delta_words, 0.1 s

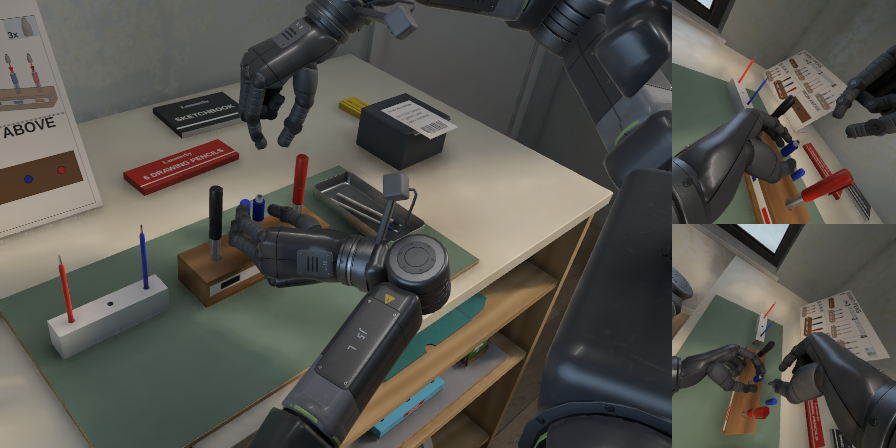R -30 380 665, -4 100 -4, -90 -5 -43, 5, tips 15 33 124, 16 61 125, 7 44 74, -10 40 66, -21 39 59. L -38 484 649, -47 21 86, 87 -1 49, 25, tips 15 -27 124, 24 -67 126, 7 -67 125, -10 -40 66, -21 -39 59. Base. Camera 1376, 7 60 80, 99 -12 0

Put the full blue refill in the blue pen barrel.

R left 50 down 2 near 41 tipaway 1 cw 5 tipleft 1 open 1t500500500i500500500m500500500r500500500l500499501 L right 0t500500500i500500500m500500500r500500499l500500500 B500500500
